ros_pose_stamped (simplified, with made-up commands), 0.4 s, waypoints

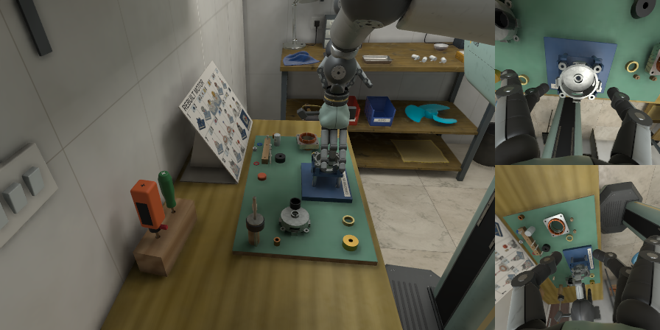R 419 -234 1080, 1 18 -98, -100 5 0, 48, tips 0 -34 145, 23 100 132, 0 32 146, -23 100 132. L 432 3 978, 0 0 -100, 9 -100 0, 93, tips 0 58 146, 23 -93 137, 0 -53 147, -23 -94 136. Base. Camera 489 771 1459, 19 -79 -58, -98 -20 -4
right_pose: {position: {x: 0.4193, y: -0.2339, z: 1.0801}, orientation: {x: -0.688, y: 0.721, z: 0.061, w: 0.065}}
right_gripper: {position: 0.0483}
right_thumb: {thumb_x: 0.0000, thumb_y: -0.0342, thumb_z: 0.1452}
right_index: {index_x: 0.0230, index_y: 0.0999, index_z: 0.1316}
right_middle: {middle_x: 0.0000, middle_y: 0.0318, middle_z: 0.1465}
right_ring: {ring_x: -0.0230, ring_y: 0.0999, ring_z: 0.1315}
left_pose: {position: {x: 0.4317, y: 0.0035, z: 0.9777}, orientation: {x: -0.999, y: -0.046, z: 0.001, w: 0.001}}
left_gripper: {position: 0.0934}
left_thumb: {thumb_x: 0.0000, thumb_y: 0.0582, thumb_z: 0.1457}
left_index: {index_x: 0.0230, index_y: -0.0928, index_z: 0.1374}
left_middle: {middle_x: 0.0000, middle_y: -0.0529, middle_z: 0.1465}
left_ring: {ring_x: -0.0230, ring_y: -0.0941, ring_z: 0.1363}
base: {forward: 0.0000, left: 0.0000, turn_left: 0.000}

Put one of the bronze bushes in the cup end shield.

right_pose: {position: {x: 0.4196, y: -0.2339, z: 1.0800}, orientation: {x: -0.688, y: 0.721, z: 0.061, w: 0.065}}
right_gripper: {position: 0.0484}
right_thumb: {thumb_x: 0.0000, thumb_y: -0.0340, thumb_z: 0.1453}
right_index: {index_x: 0.0230, index_y: 0.1039, index_z: 0.1277}
right_middle: {middle_x: 0.0000, middle_y: 0.0324, middle_z: 0.1465}
right_ring: {ring_x: -0.0230, ring_y: 0.1039, ring_z: 0.1277}
left_pose: {position: {x: 0.4317, y: 0.0029, z: 0.9817}, orientation: {x: -0.999, y: -0.045, z: 0.002, w: 0.002}}
left_gripper: {position: 0.0937}
left_thumb: {thumb_x: 0.0000, thumb_y: 0.0566, thumb_z: 0.1446}
left_index: {index_x: 0.0230, index_y: -0.1006, index_z: 0.1308}
left_middle: {middle_x: 0.0000, middle_y: -0.0539, middle_z: 0.1464}
left_ring: {ring_x: -0.0230, ring_y: -0.1028, ring_z: 0.1289}
base: {forward: -0.0001, left: 0.0000, turn_left: 0.000}
